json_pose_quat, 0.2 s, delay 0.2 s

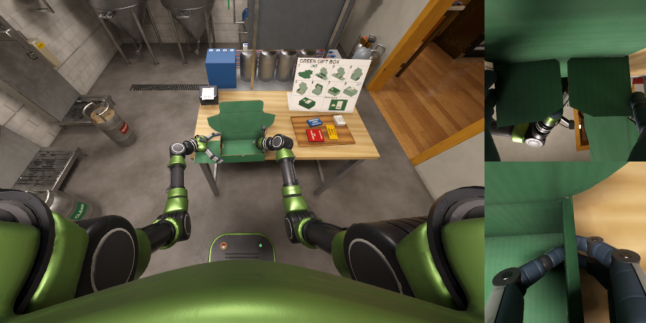R 665 -113 26, 65 -2 -76, 5 -100 7, 4, tips 0 -8 141, 12 14 146, -12 13 145. L 614 111 41, 11 -87 -47, 99 4 15, 126, tips 0 85 138, 12 -83 140, -12 -83 140. Base. Camera 100 0 782, 50 0 -87, -1 -100 0
{"right": {"position": [0.665, -0.113, 0.026], "rotation": [0.023, 0.937, 0.036, 0.346], "gripper": 0.004, "thumb": [0.000, -0.008, 0.141], "index": [0.012, 0.014, 0.146], "middle": [-0.012, 0.013, 0.145]}, "left": {"position": [0.614, 0.111, 0.041], "rotation": [0.412, 0.621, 0.592, -0.304], "gripper": 0.126, "thumb": [0.000, 0.085, 0.138], "index": [0.012, -0.083, 0.140], "middle": [-0.012, -0.083, 0.140]}, "base": [0.000, 0.000, 0.000]}

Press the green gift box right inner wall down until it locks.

{"right": {"position": [0.665, -0.113, 0.032], "rotation": [0.020, 0.903, 0.038, 0.428], "gripper": 0.000, "thumb": [0.000, -0.008, 0.142], "index": [0.012, 0.004, 0.142], "middle": [-0.012, 0.005, 0.142]}, "left": {"position": [0.614, 0.109, 0.040], "rotation": [0.413, 0.621, 0.593, -0.305], "thumb": [0.000, 0.087, 0.137], "index": [0.012, -0.085, 0.139], "middle": [-0.012, -0.085, 0.139]}}
